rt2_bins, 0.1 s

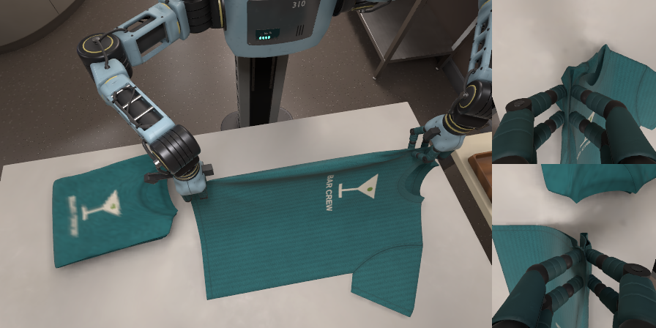R 520 -298 189, 0 1 -100, -100 0 0, 1, tips 18 3 129, 19 20 129, -19 21 129, -19 6 127. L 521 296 189, 0 0 -100, 100 0 0, 1, tips 19 3 130, 19 -15 131, -19 -17 129, -19 1 128. Base. Camera 769 -214 852, -41 7 -91, 17 98 -1

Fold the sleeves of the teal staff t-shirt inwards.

0 131 128 134 128 128 128 255 128 128 128 128 128 128 128 128 128 128 128 128 131 128 134 128 128 128 255 128 128 128 128 128 128 128 128 128 128 128 128 128 128 128
